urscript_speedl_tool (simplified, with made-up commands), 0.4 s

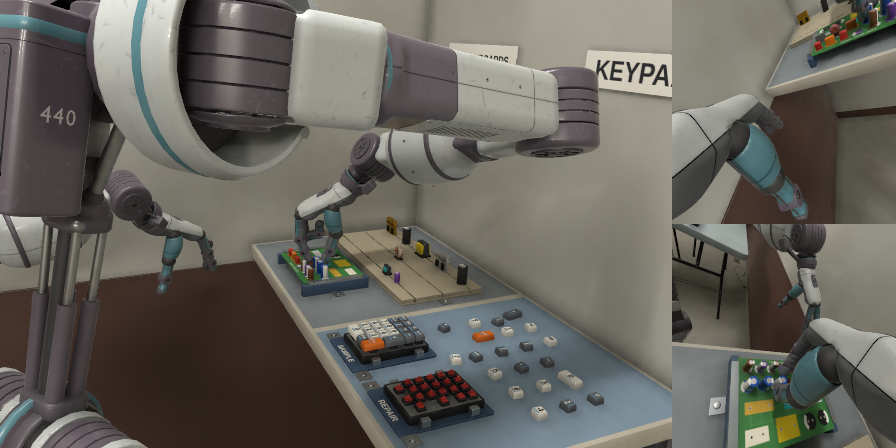R -36 471 1186, -2 100 0, -99 -2 16, 6, tips 22 39 154, 24 75 155, 8 56 79. L -332 542 1227, 1 100 5, -57 5 -82, 119, tips 21 14 152, 30 -130 154, 6 -130 154. Base. Camera 528, 1 32 95, 100 -2 0

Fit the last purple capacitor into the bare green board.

right: speedl(in_tool([0.003, -0.004, -0.022, 0.02, 0.01, -0.02]), a=5)
right: rq_move(234)
right: set_thumb([0.000, 0.004, 0.000])
right: set_index([0.000, 0.003, -0.002])
right: set_middle([0.000, -0.002, 0.028])
left: speedl(in_tool([0.000, 0.000, 0.000, 0.00, 0.00, 0.00]), a=5)
left: rq_move(0)
left: set_thumb([0.000, 0.000, 0.000])
left: set_index([0.000, 0.000, 0.000])
left: set_middle([0.000, 0.000, 0.000])
set_base([0.000, 0.000, 0.000])
